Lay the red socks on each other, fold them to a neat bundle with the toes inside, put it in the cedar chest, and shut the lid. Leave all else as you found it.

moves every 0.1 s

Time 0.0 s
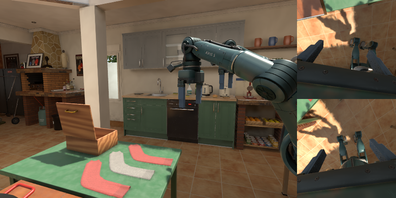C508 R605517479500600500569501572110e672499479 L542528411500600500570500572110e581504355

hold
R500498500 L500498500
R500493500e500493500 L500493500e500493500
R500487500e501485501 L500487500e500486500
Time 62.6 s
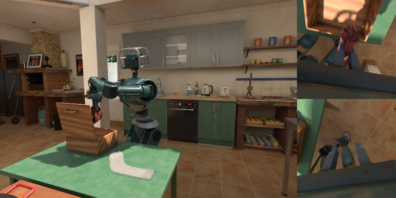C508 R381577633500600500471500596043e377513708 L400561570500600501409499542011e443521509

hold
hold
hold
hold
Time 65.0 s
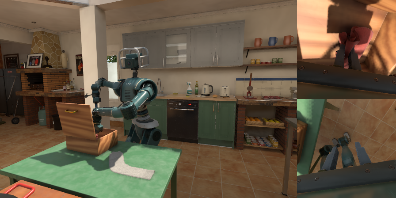C508 R381577633500600500471500596043e377513708 L398612547469594515415466540011e472549494

L514513494503500508500e527504493
L512512494503500507500
L507507496502500504500
L502503499501500502500
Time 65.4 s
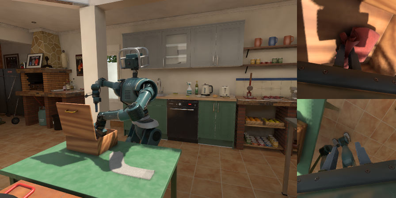C508 R381577633500600500471500596043e377513708 L402616545462591518418458539011e482551492

hold
L500500500500500500500
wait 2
L500500500500500500517
hold
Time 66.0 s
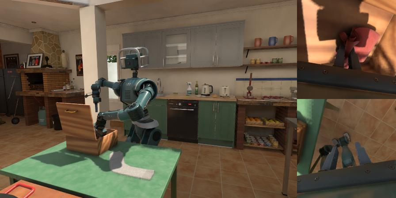C508 R381577633500600500471500596043e377513708 L402616545462591518418458538014e482551492

hold
hold
L500500500500500501511
L502499499
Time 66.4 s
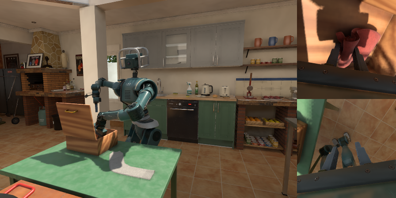C508 R381577633500600500471500596043e377513708 L402616545462591518418458538037e482551492

L504497498500500500509
L506493497500500499500
L508488496499500497500
L511481495497500494500
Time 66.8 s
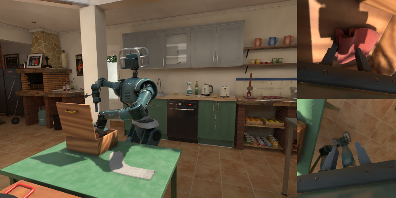C508 R381577633500600500471500596043e377513708 L404614544462591517417459538046e484549491

L512474494496500491500
L507468498495500489500
L501465503495500488497
L495463507494500487500e463477506
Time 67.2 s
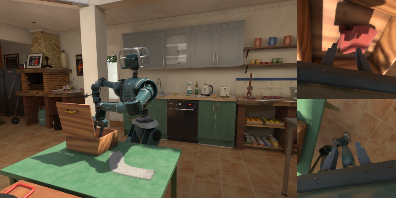C508 R381577633500600500471500596043e377513708 L408600543477597511412475541045e478542490

L491462508494500487495e460476509
L488461511494500487500e457475514
L487460513494500487500
L490472509496500491500
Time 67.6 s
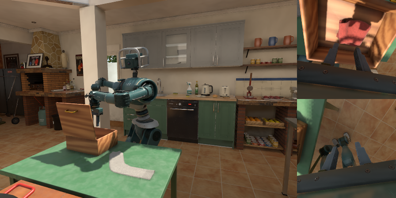C508 R381577633500600500471500596043e377513708 L403583548496600501409496542040e460531496

L496489504498500496500
L500499500
hold
hold
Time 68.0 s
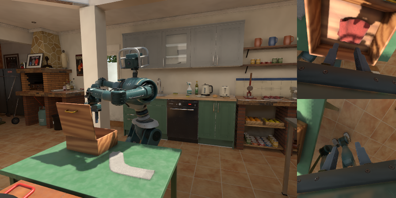C508 R381577633500600500471500596043e377513708 L402580549500600499409500542040e457530498

hold
hold
L500501499
hold
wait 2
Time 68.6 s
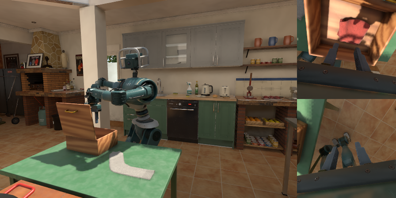C508 R381577633500600500471500596043e377513708 L402580548500600500409500542040e457530498

L498488499500508500497
L496477497500515500500
L495472496500518500500
L495473495500518500496
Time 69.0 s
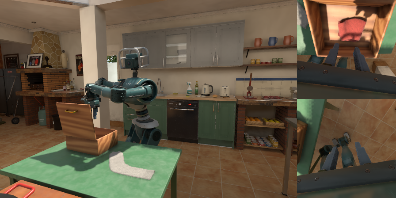C508 R381577633500600500471500596043e377513708 L401571547500600500420500560033e457526498

L494474494500518500500
L494475493500518500500
L494475492500518500500
L494475492500518500496
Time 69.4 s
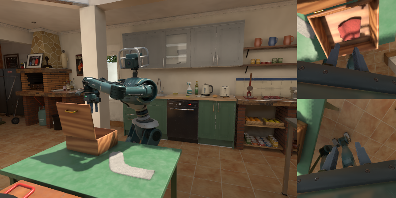C508 R381577633500600500471500596043e377513708 L398560544500600500439500580029e456521499

L494475492500518500500e499487502
L494477491500518500500e501481502
L493478488500518500500e503477502
L492478485500518500500e502479503
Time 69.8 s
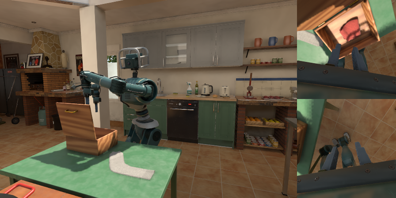C508 R381577633500600500471500596043e377513708 L396551540500600500460500592029e456514499

L490479482500518500500e502482503
L489480479500518500500e503482503
L489480475500519500500e501483504
L488480474500519500500e499489504
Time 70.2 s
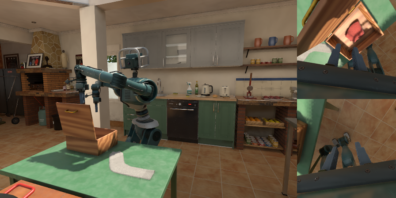C508 R381577633500600500471500596043e377513708 L391541530500600500490500600029e457506501

L488482474500518500500e499488505
L488484473499518500500e499488506
L487487472499518501500e496492506
L487492471500517500500e493497506
